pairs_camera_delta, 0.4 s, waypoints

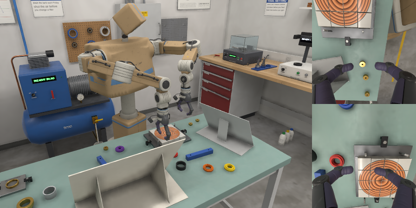R 38 180 1205, 1 91 41, -46 -36 81, 46, tips 0 -32 130, 0 31 131. L 180 60 1387, 1 91 41, -55 -34 77, 47, tips 0 32 130, 0 -31 131. Base. Camera 728, -1 -91 -41

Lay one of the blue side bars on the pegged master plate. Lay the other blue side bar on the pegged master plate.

R: position x=-55 y=+0 z=-71 rotation rx=+0.5 ry=+30.4 rz=+14.1 grip=+1 thumb thumb_x=+0 thumb_y=+0 thumb_z=+0 index index_x=+0 index_y=+1 index_z=+0 | L: position x=-1 y=+0 z=-1 grip=+1 thumb thumb_x=+0 thumb_y=+0 thumb_z=+0 index index_x=+0 index_y=-1 index_z=+0 | base forward=+0 left=+0 turn_left=+0.0
